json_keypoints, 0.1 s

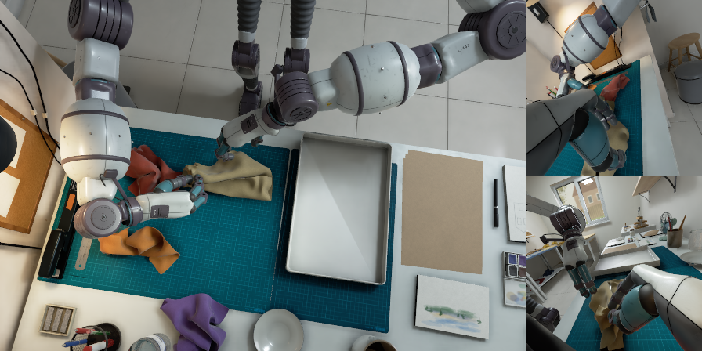R 674 -134 81, -70 15 -70, 19 98 2, 0, tips 22 51 151, 30 70 154, 6 69 153. L 560 -22 73, 3 -4 -100, -48 87 -5, 52, tips 21 -22 153, 30 -94 155, 6 -94 155. Base. Camera 924 79 1038, -29 -3 -96, -14 99 1
{"right": {"points": [758.1, -151.3, 165.2, 672.6, -143.6, 80.7, 676.3, -124.0, 81.1], "thumb": [22.0, 51.0, 151.2], "index": [29.8, 69.7, 153.8], "middle": [5.6, 68.6, 153.0]}, "left": {"points": [555.8, -16.7, 192.9, 542.5, 9.5, 71.1, 577.3, -53.5, 75.0], "thumb": [21.1, -21.8, 153.2], "index": [30.0, -94.3, 154.8], "middle": [5.6, -94.3, 154.6]}, "base": [0.0, 0.0, 0.000]}

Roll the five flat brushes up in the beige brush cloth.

{"right": {"points": [757.8, -151.3, 165.5, 672.3, -143.7, 81.0, 676.2, -123.6, 81.4], "thumb": [22.8, 55.6, 149.1], "index": [29.5, 63.7, 151.7], "middle": [5.7, 67.5, 152.5]}, "left": {"points": [562.0, -26.3, 184.1, 549.9, 3.3, 63.0, 579.0, -62.1, 65.3], "thumb": [21.0, -21.8, 153.1], "index": [30.0, -94.1, 154.8], "middle": [5.6, -94.2, 154.6]}, "base": [0.1, 0.2, 0.000]}
